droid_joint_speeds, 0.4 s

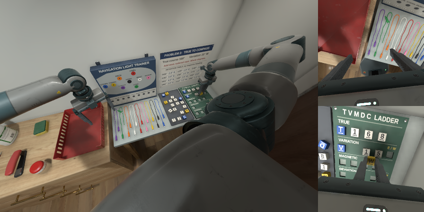R joints 52 92 -93 83 99 -49 11, 332 -757 64, 0 1 -100, -41 -91 -1, 25. L joints 86 14 -95 98 -95 84 -95, 559 -21 222, 0 0 -100, 0 -100 0, 128. Torso joints 855. Base. Camera 109 -53 750, 43 -39 -81, -67 -74 0

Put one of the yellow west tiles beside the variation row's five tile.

[-0.09, -0.14, -0.01, -0.55, 0.40, -0.02, -0.55, 1.00, 0.00, 0.00, 0.00, 0.00, 0.00, 0.00, 0.00, 0.00, 0.000, 0.000, 0.000, 0.000]
